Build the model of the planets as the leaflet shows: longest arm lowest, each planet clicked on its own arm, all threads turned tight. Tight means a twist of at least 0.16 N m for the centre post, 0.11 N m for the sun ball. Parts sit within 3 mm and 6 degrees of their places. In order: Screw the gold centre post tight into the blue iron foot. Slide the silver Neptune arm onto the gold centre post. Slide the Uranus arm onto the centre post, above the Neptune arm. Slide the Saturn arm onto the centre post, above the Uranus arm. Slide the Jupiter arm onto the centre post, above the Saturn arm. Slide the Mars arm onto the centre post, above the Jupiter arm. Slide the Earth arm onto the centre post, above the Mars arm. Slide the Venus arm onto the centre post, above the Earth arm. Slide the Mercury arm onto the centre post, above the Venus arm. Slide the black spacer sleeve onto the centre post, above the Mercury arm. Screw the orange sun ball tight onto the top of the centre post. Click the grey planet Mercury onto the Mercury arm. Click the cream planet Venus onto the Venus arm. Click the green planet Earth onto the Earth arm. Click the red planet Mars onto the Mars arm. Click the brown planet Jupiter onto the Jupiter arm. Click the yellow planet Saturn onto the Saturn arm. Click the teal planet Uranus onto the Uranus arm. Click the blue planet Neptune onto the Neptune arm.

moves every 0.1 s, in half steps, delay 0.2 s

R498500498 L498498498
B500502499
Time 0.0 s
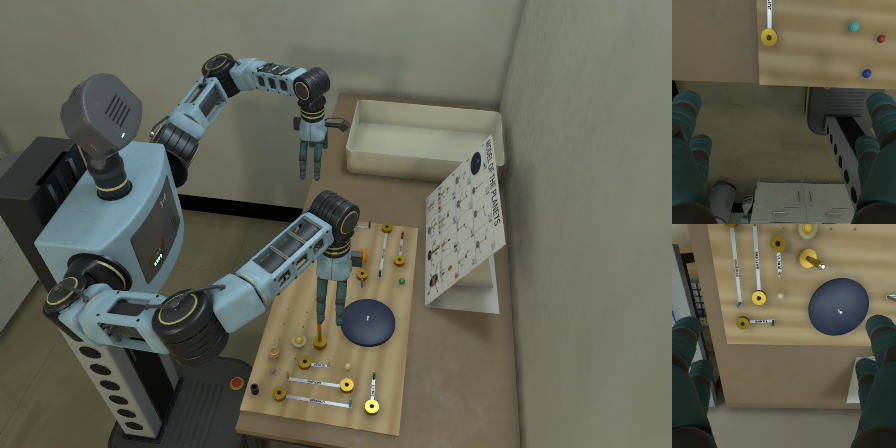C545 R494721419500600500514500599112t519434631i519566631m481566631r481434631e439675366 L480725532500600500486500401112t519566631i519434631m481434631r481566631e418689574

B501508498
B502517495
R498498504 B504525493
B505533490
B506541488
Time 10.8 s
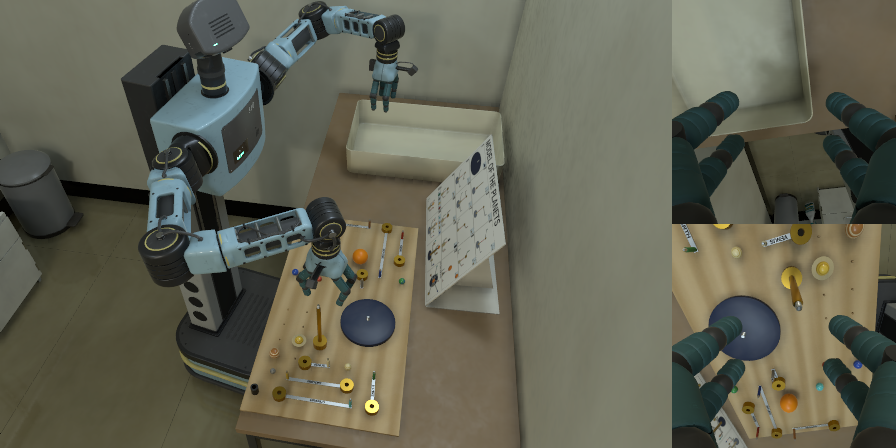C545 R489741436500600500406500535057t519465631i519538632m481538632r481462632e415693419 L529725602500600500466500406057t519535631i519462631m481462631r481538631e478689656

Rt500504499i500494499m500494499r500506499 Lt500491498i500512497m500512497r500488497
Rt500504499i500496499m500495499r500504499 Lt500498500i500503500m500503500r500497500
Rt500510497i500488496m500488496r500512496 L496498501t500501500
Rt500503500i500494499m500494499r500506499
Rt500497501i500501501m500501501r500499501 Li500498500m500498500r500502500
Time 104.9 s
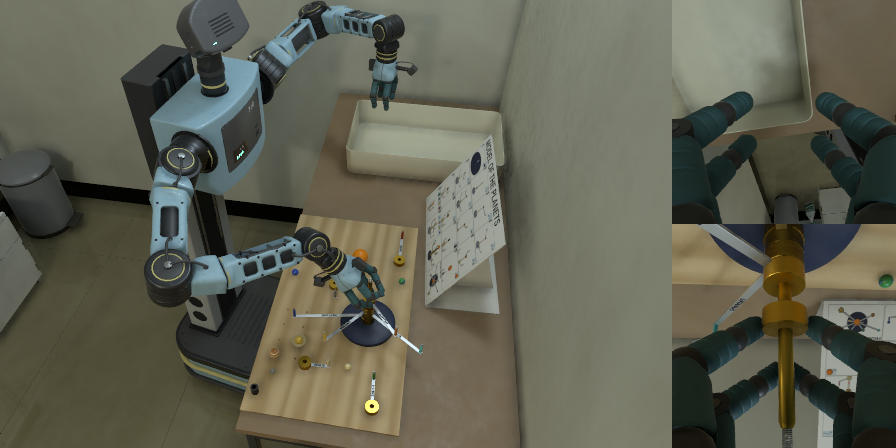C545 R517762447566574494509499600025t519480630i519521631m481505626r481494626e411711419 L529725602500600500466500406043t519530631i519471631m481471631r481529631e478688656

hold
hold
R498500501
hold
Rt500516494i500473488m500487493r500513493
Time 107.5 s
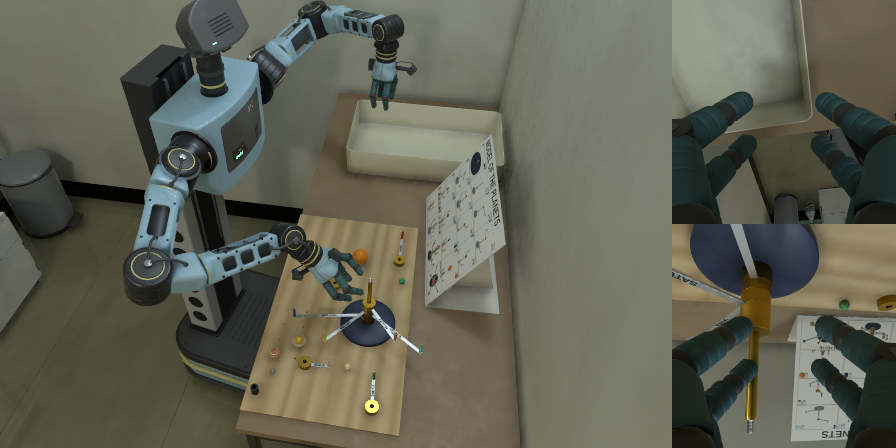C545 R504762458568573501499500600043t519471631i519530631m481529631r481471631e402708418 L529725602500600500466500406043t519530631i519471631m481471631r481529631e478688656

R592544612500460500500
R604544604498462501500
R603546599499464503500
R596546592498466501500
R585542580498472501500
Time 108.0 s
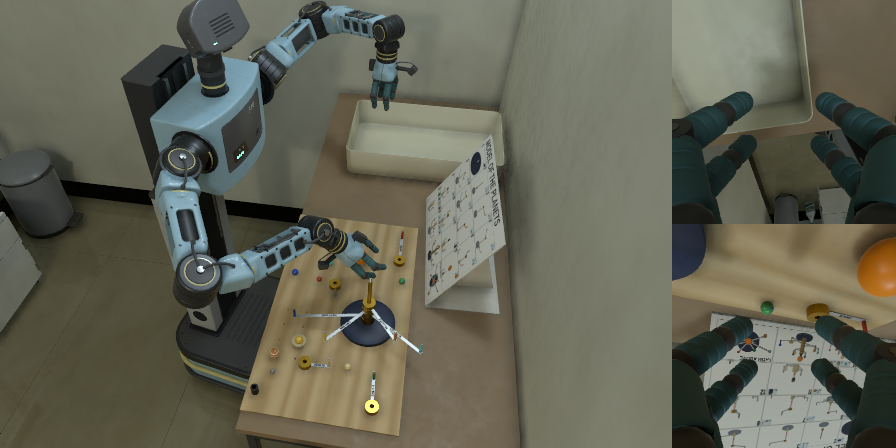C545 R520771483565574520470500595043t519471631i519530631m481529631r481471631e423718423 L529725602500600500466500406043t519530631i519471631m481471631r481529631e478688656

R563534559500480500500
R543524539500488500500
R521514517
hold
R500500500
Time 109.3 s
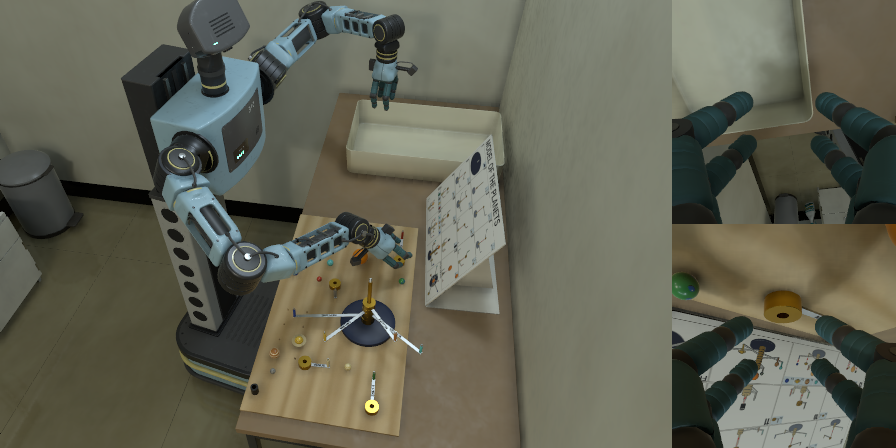C545 R536780498559575530454500589043t519471631i519530631m481529631r481471631e443723436 L529725603500600500466500406043t519530631i519471631m481471631r481529631e478689656

R501502502
R505508504
R513516508
R518524509
R517524510
R512518507
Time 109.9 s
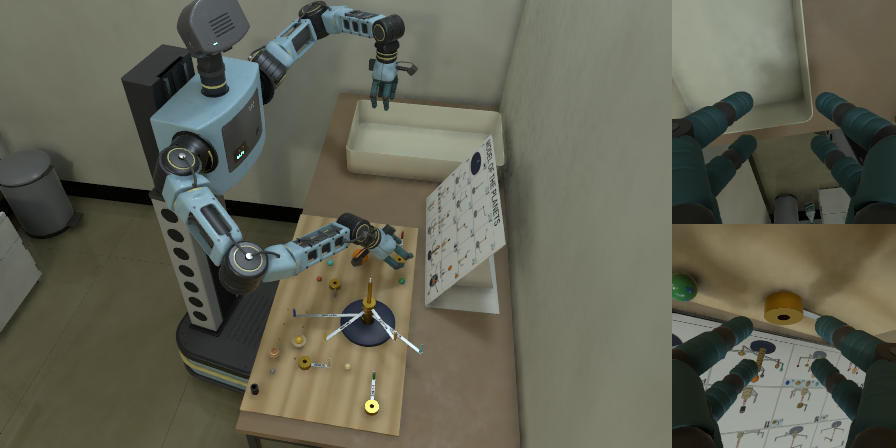C545 R538781498559575530454500589043t519471631i519530631m481529631r481471631e444724437 L529725602500600500466500406043t519530631i519471631m481471631r481529631e478689656

R504510502
hold
hold
hold
Rt500505500i500494500m500494500r500506500
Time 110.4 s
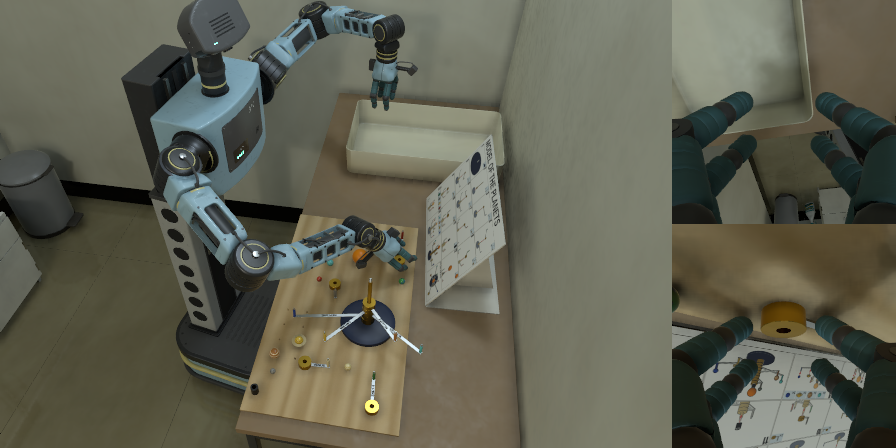C545 R540785500559575531454500589043t519471631i519530631m481529631r481471631e446726440 L529725603500600500466500406043t519530631i519471631m481471631r481529631e478689656

Rt500511500i500488500m500488500r500512500
Rt500511500i500488500m500488500r500512500
Rt500508500r500508500
Rt500506498i500488496m500490496r500510496
Rt500514494i500475489m500480490r500520490
R497496499t500520490i500466482m500473485r500527485
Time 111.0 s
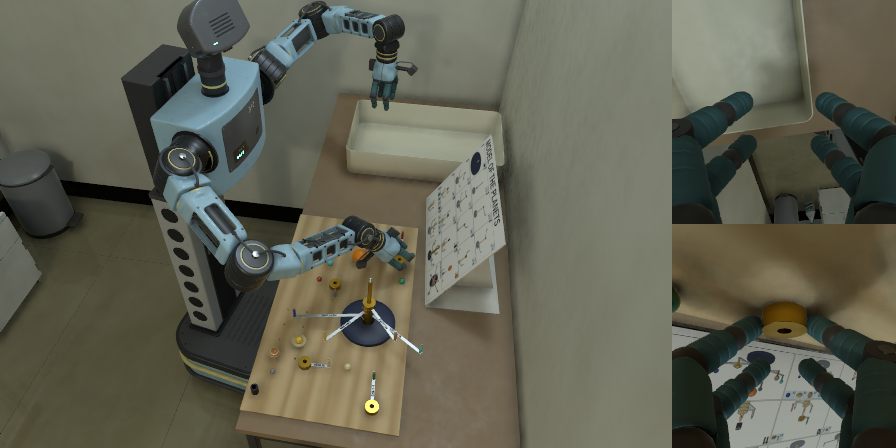C545 R540785500559575530454500589028t519479632i519523632m481518631r481482631e446726440 L529725602500600500466500406043t519530631i519471631m481471631r481529631e478689656

R498484497i500468484m500480489r500520489
R493468490502502499500t500523491i500466483m500483491r500517491
R488440475501508497500
R480414456502512499500
R473390439502518499500
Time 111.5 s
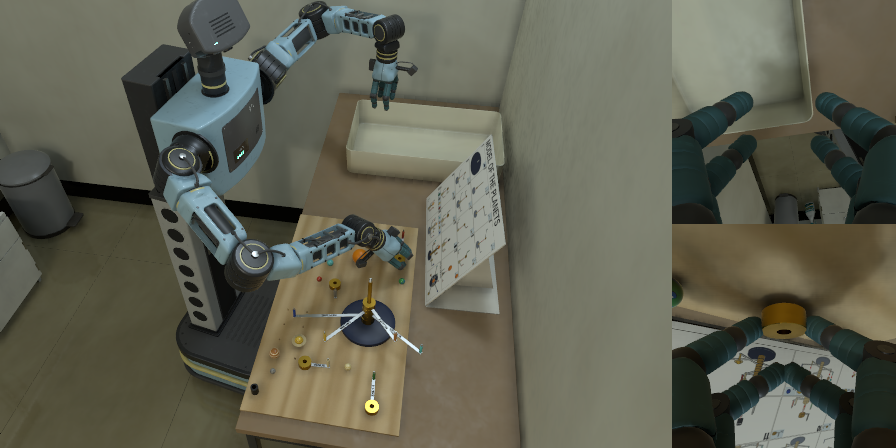C545 R540783499560574530454500589025t519480630i519521631m481506625r481495625e446725439 L529725603500600500466500406043t519530631i519471631m481471631r481529631e478689656

R471378428502522499500e458442449
R470372424502526499500
R470372419499528498500
R463388409500534500500
R454406396500542500500
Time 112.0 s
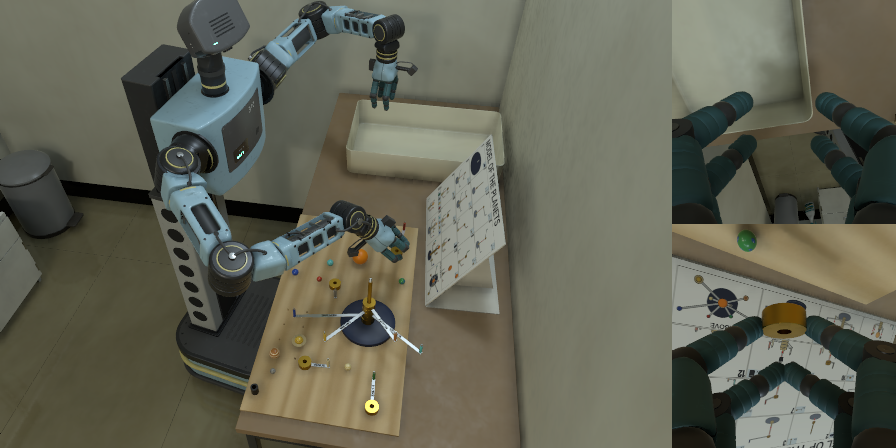C545 R535761487564573523467500594025t519480630i519521631m481506626r481495626e438715429 L529725602500600500466500406043t519530631i519471631m481471631r481529631e478688656

R444428381501550502500
R437440374501552502500
R437456381499550503500
R444466395499544503500
R457480423499534503500
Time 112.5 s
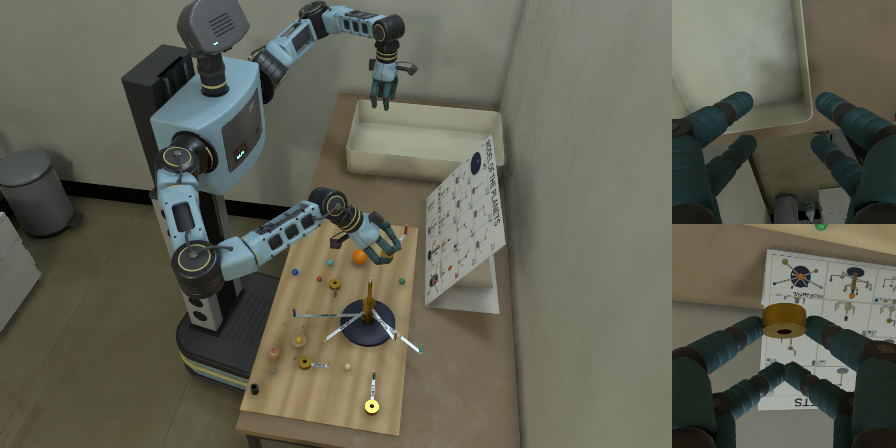C545 R526741464568573502497499600025t519480630i519521631m481506626r481495626e424707421 L529725602500600500466500406043t519530631i519471631m481471631r481529631e478688656

R471492447501524502500
R484500472
hold
R496500498498502501500
hold
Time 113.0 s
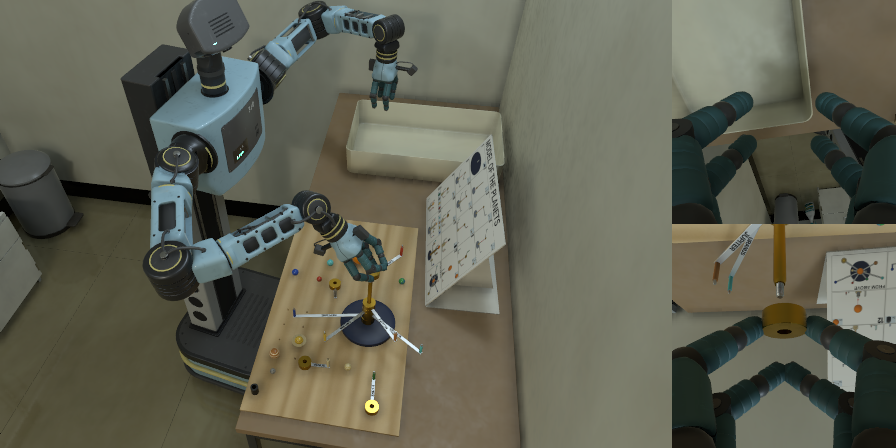C545 R517737447566574487521499598025t519480630i519521631m481506626r481495626e414704419 L529725602500600500466500406043t519530631i519471631m481471631r481529631e478688656

hold
R494506502
R492514503i500465482m500483490
R492522503
R496528501
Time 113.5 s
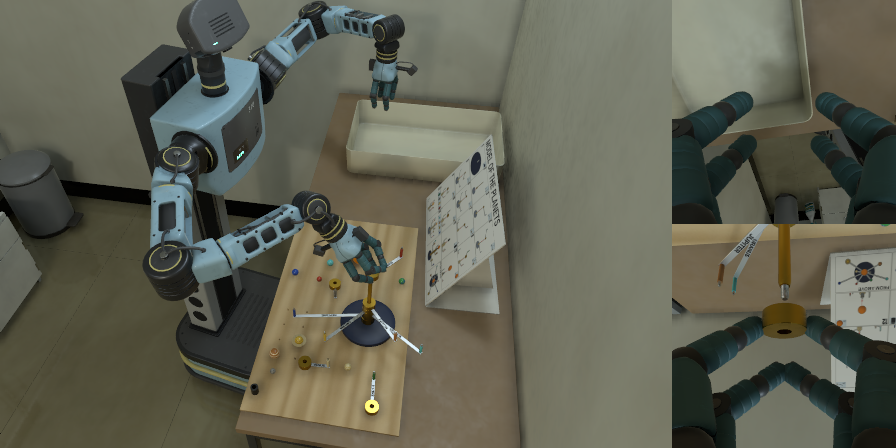C545 R517737447565574486522500598025t519480630i519521631m481506626r481495626e414704419 L529725602500600500466500406043t519530631i519471631m481471631r481529631e478688656

R497534499
R497540499
R497558499e501510502
R497576499
R497584499
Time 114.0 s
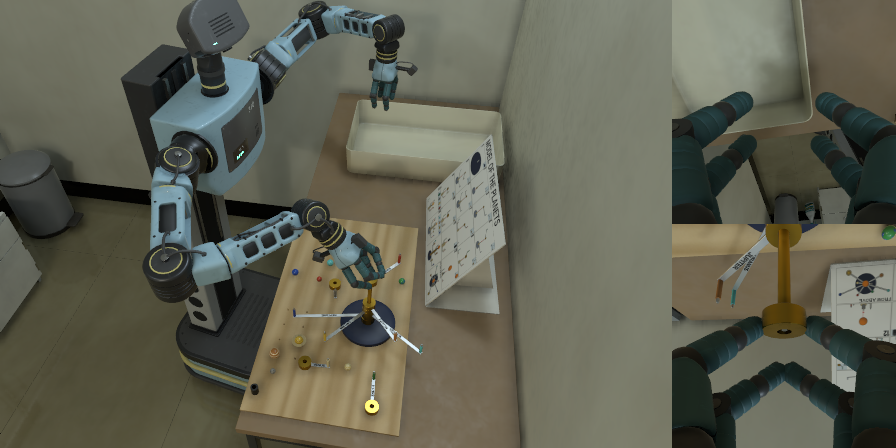C545 R516744447565574486522500598025t519480630i519521631m481506626r481495626e413706419 L529725602500600500466500406043t519530631i519471631m481471631r481529631e478688656

R497578499
R497558499
R497538499
hold
hold
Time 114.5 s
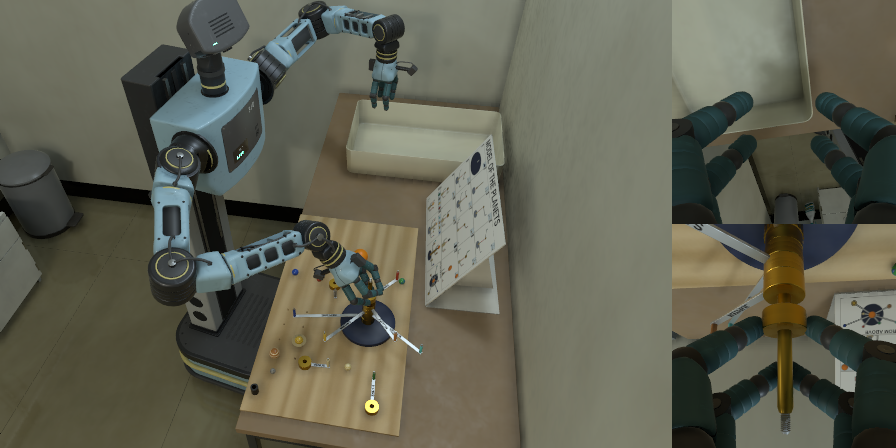C545 R516760447565574486522500598025t519480630i519521631m481506626r481495626e413710419 L529725602500600500466500406043t519530631i519471631m481471631r481529631e478689656

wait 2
Rt500511496i500481493m500491495r500509495
Rt500499500i500499500m500501500r500501500
Rt500498500i500502500m500502500r500498500
Rt500496500i500504500m500504500r500496500
Rt500491500i500508499m500514502r500484502
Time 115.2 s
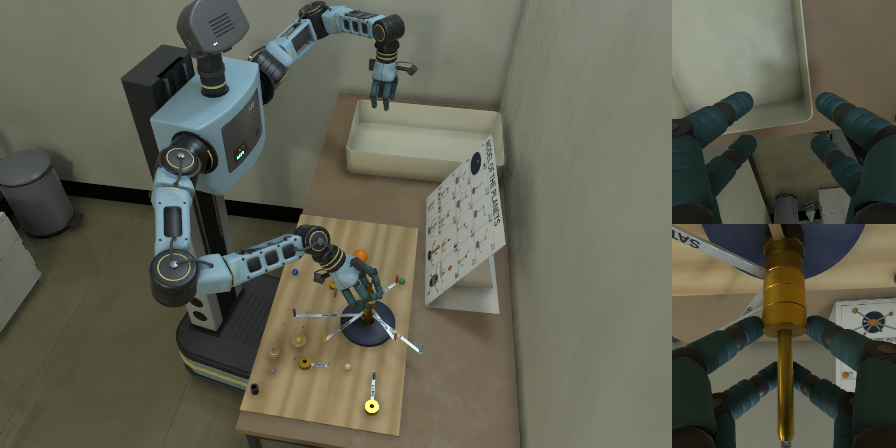C545 R516762447565574486522500598027t519479630i519522631m481506626r481494626e413711419 L529725602500600500466500406043t519530631i519471631m481471631r481529631e478689656

Rt500490500i500508499m500517503r500482503
Rt500496501i500504500m500516504r500483504
Rm500511503r500489503
hold
Rm500504501r500496501
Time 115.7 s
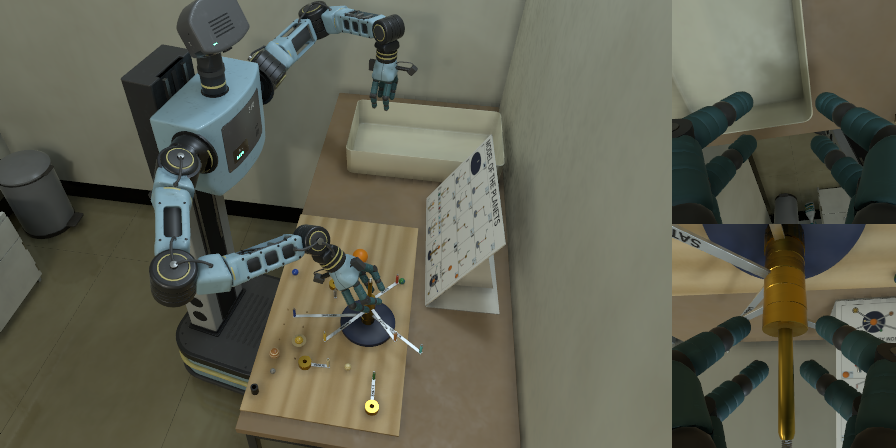C545 R516762447565574486522500598045t519469631i519530631m481522629r481478629e413711419 L529725602500600500466500406043t519530631i519471631m481471631r481529631e478689656

R491496501
R482492505
R463484506
R442474507499502498500
R427466491501506497500
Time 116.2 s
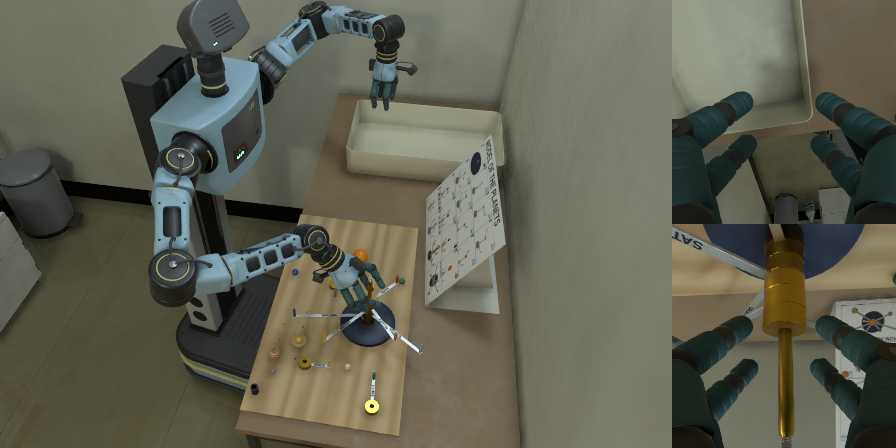C545 R515762447565574486522500598043t519470631i519530631m481529631r481471631e412710419 L529725602500600500466500406043t519530631i519471631m481471631r481529631e478689656

R419464470501516497500
R438472436501528497500
R467486401498542497500
R503506380498556497500
R531520371500566500500
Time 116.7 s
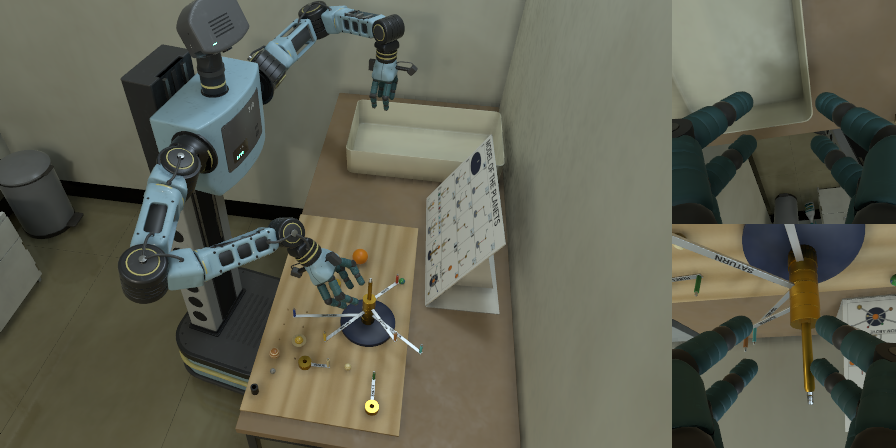C545 R502755444565573480529499596043t519471631i519530631m481529631r481471631e399705418 L529725602500600500466500406043t519530631i519471631m481471631r481529631e478689656

R552534373501574502500
R563542378502578503500e613532511
R561554387502576503500e616534518
R553564392502566503500
R532572401501546502500
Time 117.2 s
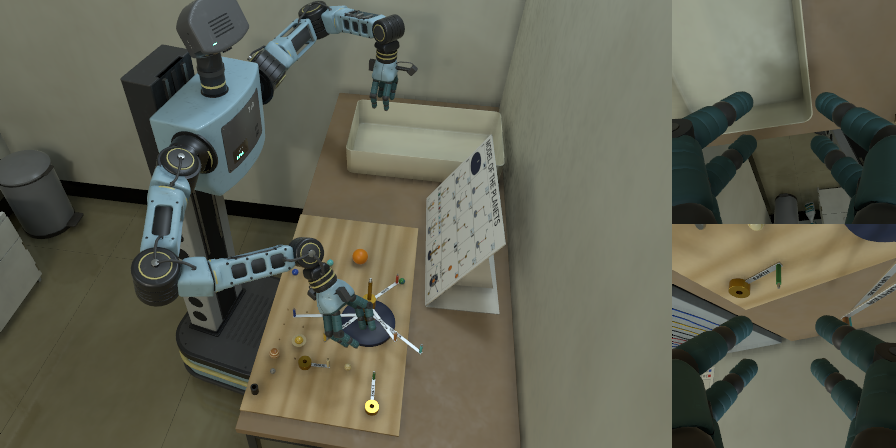C545 R508760416549574453570499572043t519471631i519530631m481529631r481471631e409709418 L529725602500600500466500406043t519530631i519471631m481471631r481529631e478688656

R508576412500520500500
R492568431497502499500
R488552453496494498500
R492532474
R497514488499496498500
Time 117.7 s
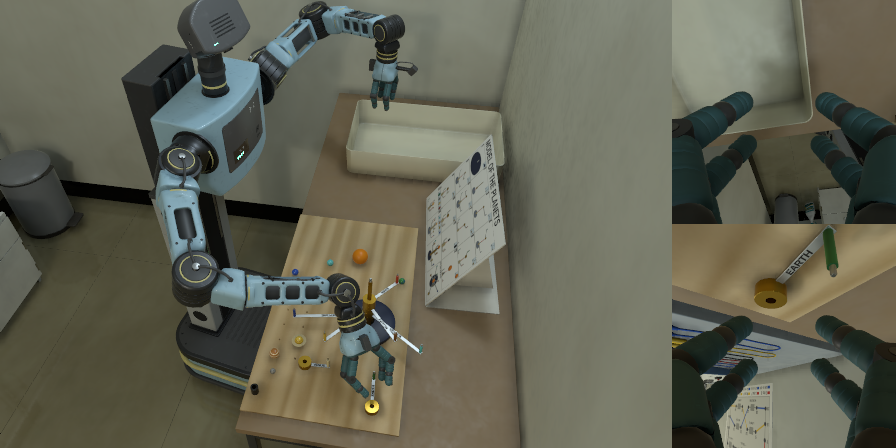C545 R514775395531575442588500547043t519471631i519530631m481529631r481471631e422715422 L529725602500600500466500406043t519530631i519471631m481471631r481529631e478689656

R498504497
hold
hold
hold
R501504497
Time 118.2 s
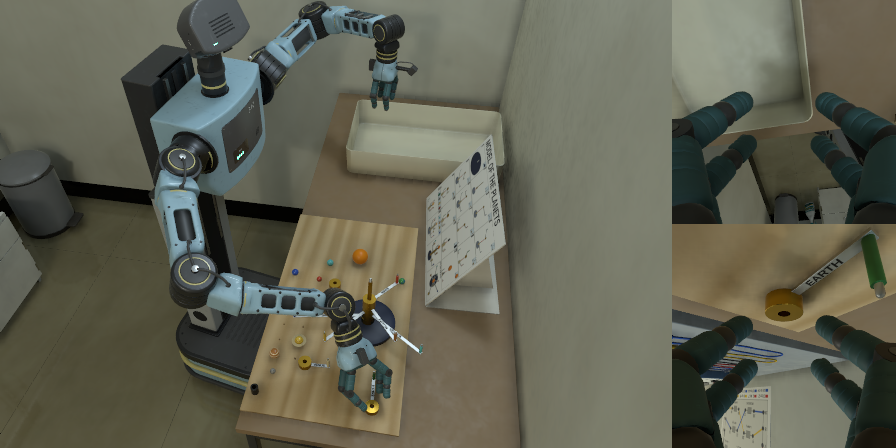C545 R513779392534574442587500550043t519471631i519530631m481529631r481471631e421716422 L529725602500600500466500406043t519530631i519471631m481471631r481529631e478689656

R504510492
R508518487
R510524483
R509524484
R504520488
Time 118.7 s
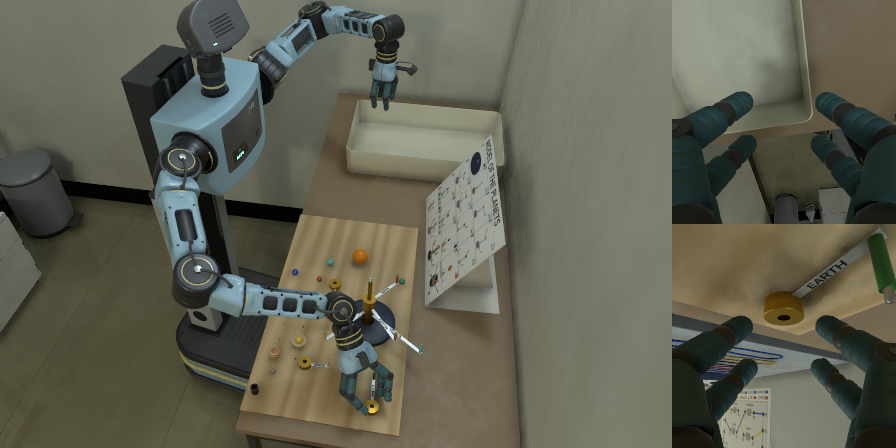C545 R514781390534574442587500550043t519471631i519530631m481529631r481471631e422717423 L529725602500600500466500406043t519530631i519471631m481471631r481529631e478689656

hold
hold
hold
hold
hold
hold
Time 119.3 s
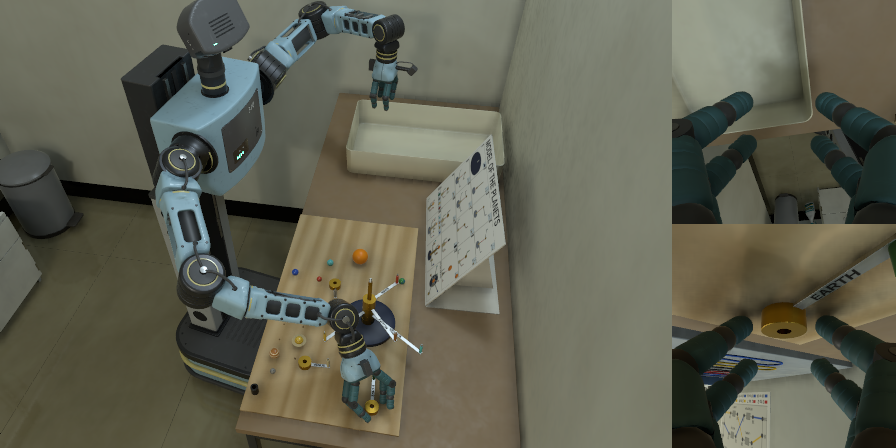C545 R515785388534574442587500550043t519471631i519530631m481529631r481471631e424719424 L529725602500600500466500406043t519530631i519471631m481471631r481529631e478689656

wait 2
Rt500512500i500488500m500488500r500512500
hold
Rt500513500i500487500m500487500r500513500
Rt500503498i500495498m500496498r500504498
Rt500508496i500485494m500490495r500510495
R500500500t500514493i500476489m500483491r500517491
R499492503t500515494i500475490m500483492r500517492
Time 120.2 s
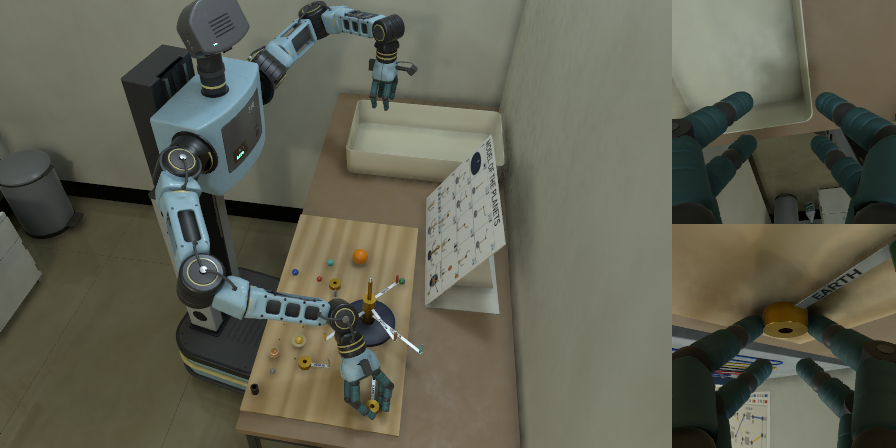C545 R515785388534574442587500550028t519479632i519523632m481517631r481483631e424719424 L529725602500600500466500406043t519530631i519471631m481471631r481529631e478689656

R499480506500498500500t500517494i500474489m500487494r500513494
R498458511500492500500
R496434522500486500500m500492497r500508497
R497410538501478502500
R497388550501470502500
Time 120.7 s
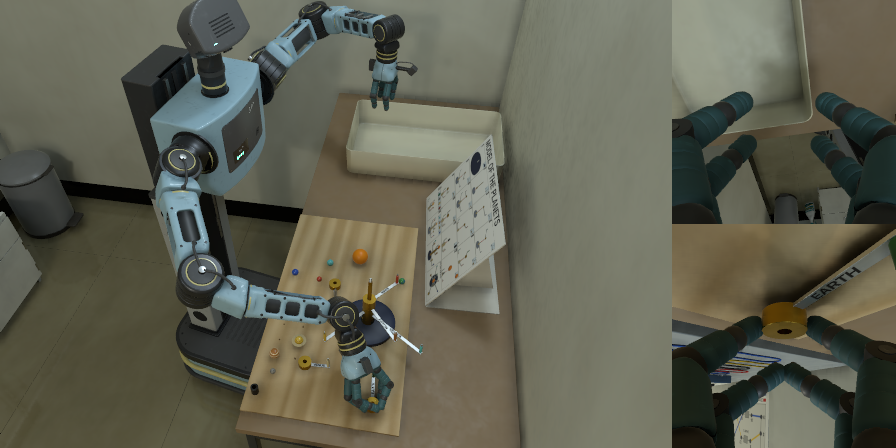C545 R516782389534574442586500551026t519480630i519522631m481506626r481494626e423718423 L529725602500600500466500406043t519530631i519471631m481471631r481529631e478689656

R500376560501466502500
R500372565501462502500
R503378575501458502500e471456488
R504392592501452502500
R505408608500444500500
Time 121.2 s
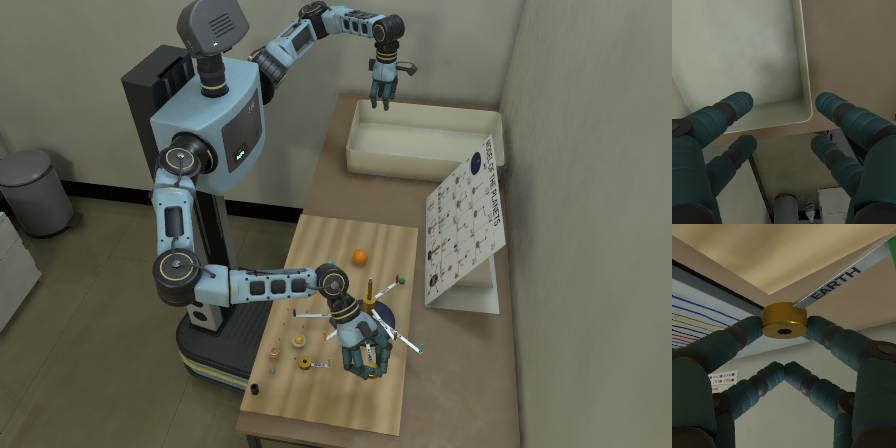C545 R516759399545575451573500568026t519480630i519522631m481506626r481494626e415710419 L529725602500600500466500406043t519530631i519471631m481471631r481529631e478689656

R503428623500438500500
R503446633500434500500
R501458637500432500500
R501468630502436499500
R499478614502444499500
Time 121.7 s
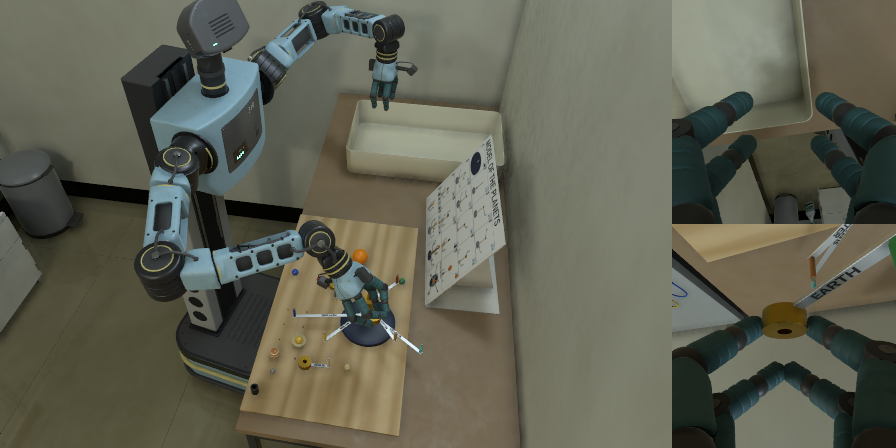C545 R517741423560575473541501591026t519480630i519522631m481506626r481494626e410704418 L529725602500600500466500406043t519530631i519471631m481471631r481529631e478689656

R497488589502456499500
R498498562500468500500
R498502537502480499500
hold
hold
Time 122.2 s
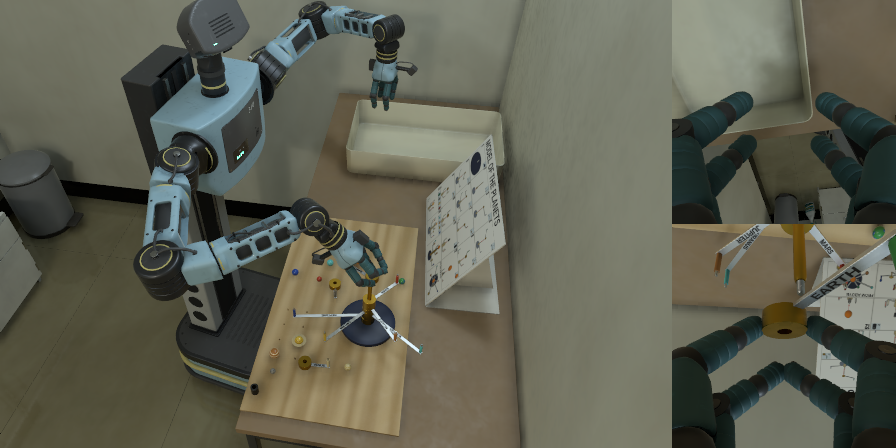C545 R517736446567575497504501600026t519480630i519522631m481506626r481494626e410703418 L529725602500600500466500406043t519530631i519471631m481471631r481529631e478689656

hold
hold
R496506501
R493514500
R493524500
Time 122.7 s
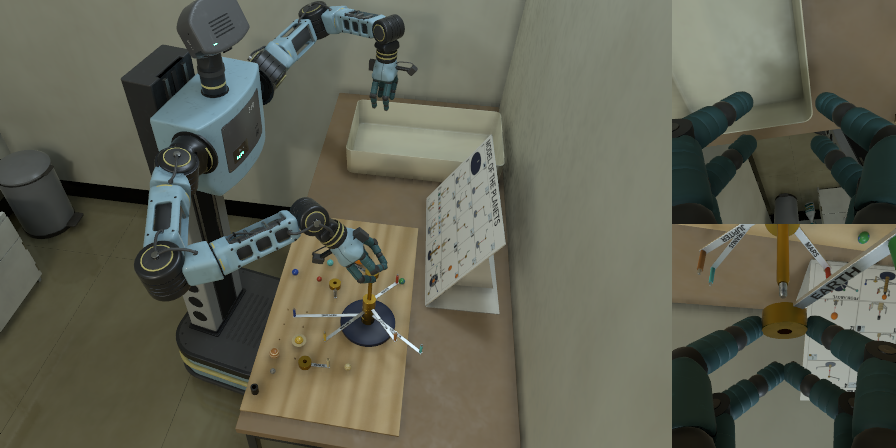C545 R517737448567574500499500600026t519480630i519522631m481506626r481494626e410704418 L529725602500600500466500406043t519530631i519471631m481471631r481529631e478689656

R494528499
R496530498
R497534499
R497548499
R498564501
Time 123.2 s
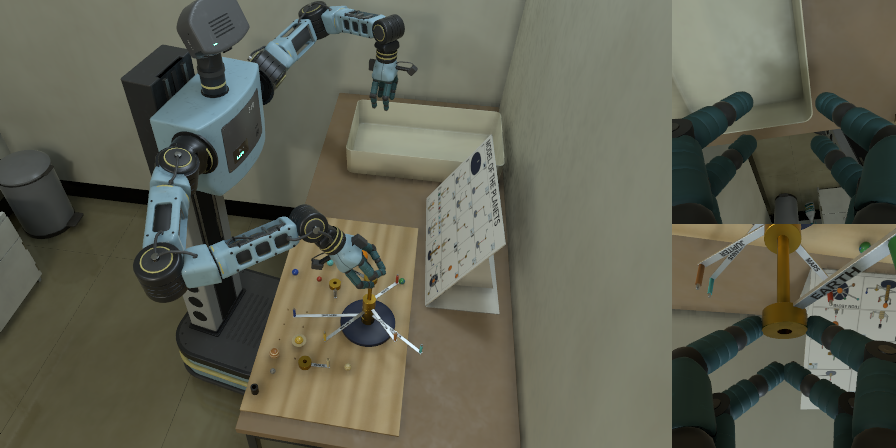C545 R517742448567574500499500600026t519480630i519522631m481506626r481494626e409705418 L529725602500600500466500406043t519530631i519471631m481471631r481529631e478689656

R497570499e504512502
R496566501
R496550501
R497532502
R498516501
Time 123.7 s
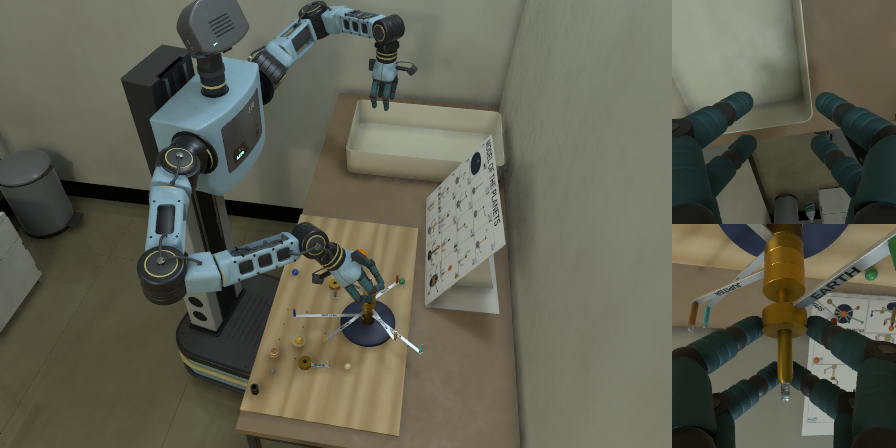C545 R517756448567574500499500600026t519480630i519522631m481506626r481494626e409707418 L529725602500600500466500406043t519530631i519471631m481471631r481529631e478689656

hold
hold
hold
Rt500508498i500486496m500496498r500504498
Rt500501500i500501500m500499500r500499500
Rt500498500i500502500m500502500r500498500
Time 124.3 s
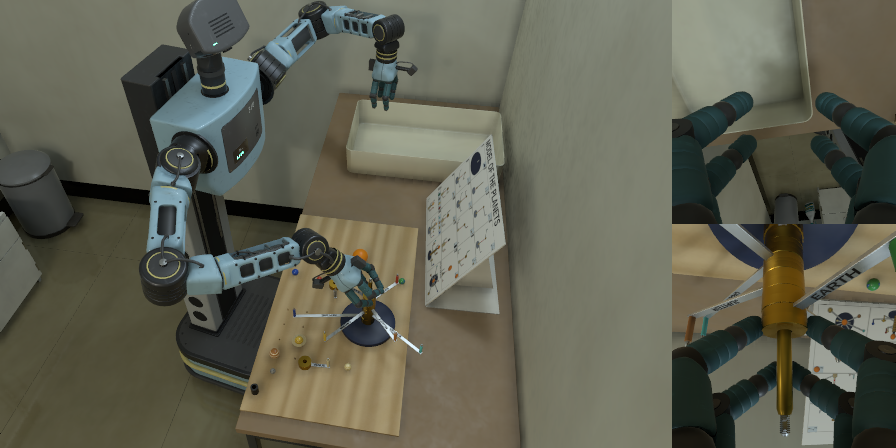C545 R517759448567574500499500600026t519480630i519522631m481506626r481494626e410709418 L529725602500600500466500406043t519530631i519471631m481471631r481529631e478689656

Rt500496500i500504500m500504500r500496500
Rt500491500i500508500m500515502r500486502
Rt500490500i500508500m500518503r500483503
Rt500496500i500504500m500516503r500484503
Rm500511502r500489502
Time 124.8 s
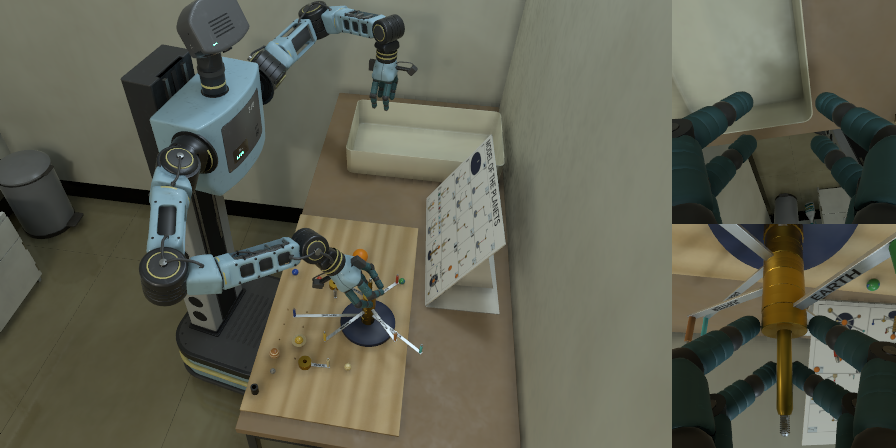C545 R517759448567574500499500600035t519474631i519526631m481511627r481489627e410709418 L529725602500600500466500406043t519530631i519471631m481471631r481529631e478689656

R497498499i500499500m500507502r500493502
hold
R490496499
R479490502
R464478497
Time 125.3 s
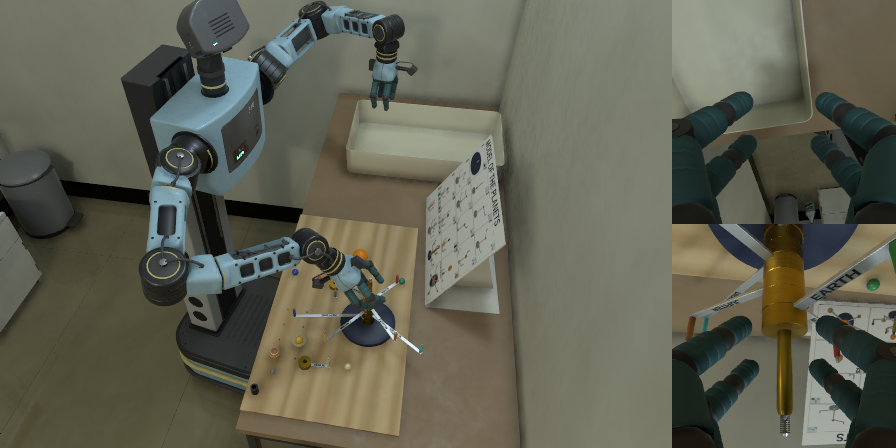C545 R517759448567574500499500600044t519470631i519530631m481528631r481472631e409709418 L529725602500600500466500406043t519530631i519471631m481471631r481529631e478689656

R449462493500502500500
R430450482499506503500
R411442468499510503500
R396458452501514504500
R387488439501518504500
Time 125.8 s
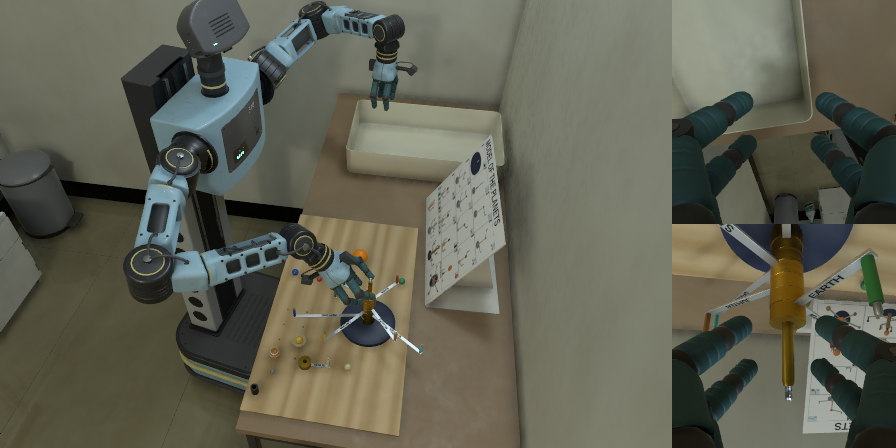C545 R509754447567574499501500600043t519470631i519530631m481529631r481471631e401705418 L529725602500600500466500406043t519530631i519471631m481471631r481529631e478689656

R387526432502522506500
R394558429501526504500
R407582430499530503500
R421598433500532500500
R437604439499532498500
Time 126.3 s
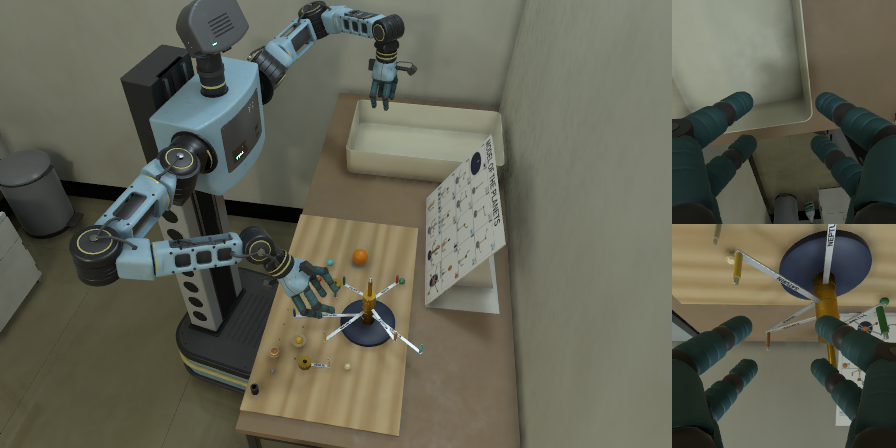C545 R486753434564576491515500599043t519470631i519530631m481529631r481471631e378696423 L529725602500600500466500406043t519530631i519471631m481471631r481529631e478688656

R454602449498528497500
R473586463498520497500
R489564476499514498500
R498538487
hold
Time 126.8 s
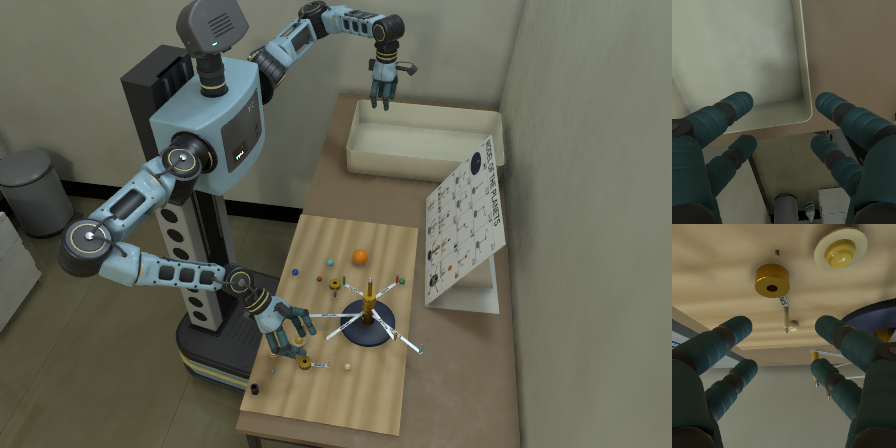C545 R473774421562575477535500594043t519470631i519530631m481529631r481471631e373695424 L529725602500600500466500406043t519530631i519471631m481471631r481529631e478688656

R499504498
hold
hold
R503504498499500498500
R509510496
R517520493
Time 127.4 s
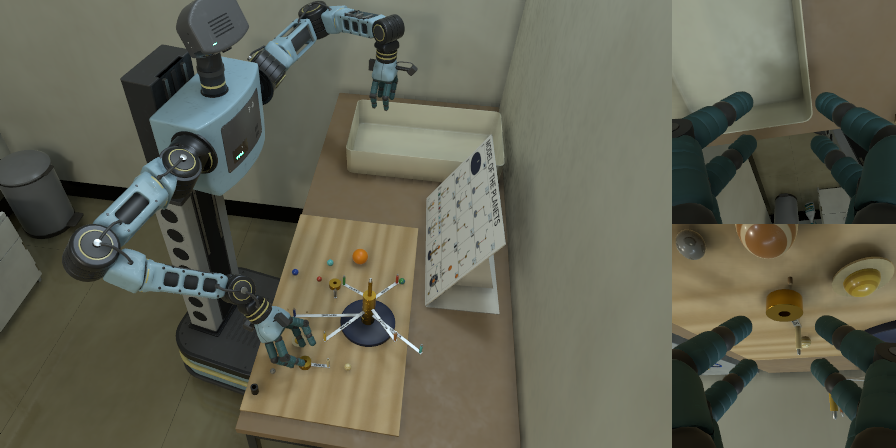C545 R473779419561575475538500592043t519470631i519530631m481529631r481471631e375697423 L529725602500600500466500406043t519530631i519471631m481471631r481529631e478688656

R520526491
R519526492
R514522496
hold
hold
